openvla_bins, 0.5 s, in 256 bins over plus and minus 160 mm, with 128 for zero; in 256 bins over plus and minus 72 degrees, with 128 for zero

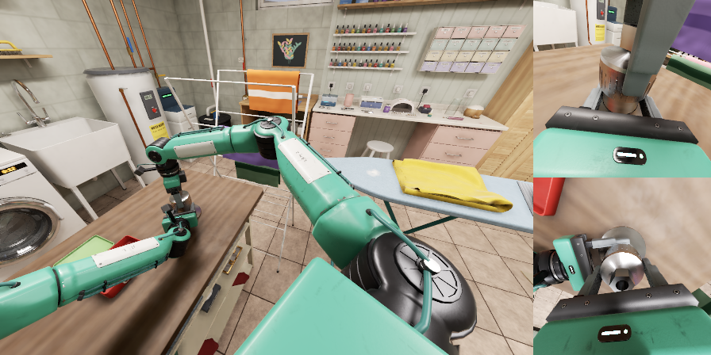R -343 82 701, -1 81 58, -41 -53 74, 73. L -344 125 738, -30 -37 88, 95 -18 25, 61. Base. Camera 577, 0 -81 -58

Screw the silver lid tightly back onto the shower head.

128 128 128 128 144 139 204 128 128 128 128 128 128 112 128 128 128
